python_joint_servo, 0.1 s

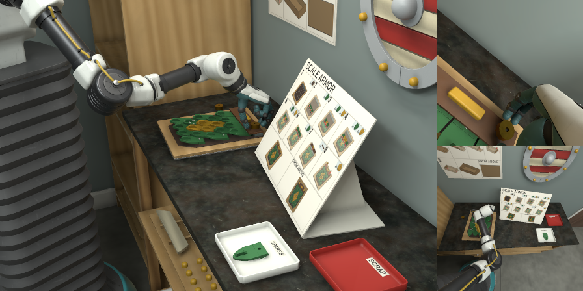R joints 6 41 86 26 -58 24, 465 -521 50, 0 0 -100, 92 -39 0, 33, tips 14 23 124, 24 71 125, 6 71 125, -10 41 60, -21 40 55. Torso joints 456. Base. Camera -688 -1567 748, 62 65 -44, 71 -71 -4
arm.servo_j([0.100, 0.710, 1.500, 0.458, -1.016, 0.414])
arm.gripper.move(0.033)
arm.move_thumb(0.014, 0.023, 0.124)
arm.move_index(0.024, 0.071, 0.125)
arm.move_middle(0.006, 0.071, 0.125)
arm.move_ring(-0.010, 0.041, 0.060)
arm.move_little(-0.021, 0.040, 0.055)
torso.move(0.456)
base.move(0.000, 0.000, 0.000)

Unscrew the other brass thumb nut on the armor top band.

arm.servo_j([0.178, 0.573, 1.458, 0.095, -1.200, 0.843])
arm.gripper.move(0.031)
arm.move_index(0.024, 0.070, 0.125)
arm.move_ring(-0.010, 0.041, 0.062)
arm.move_little(-0.022, 0.040, 0.056)
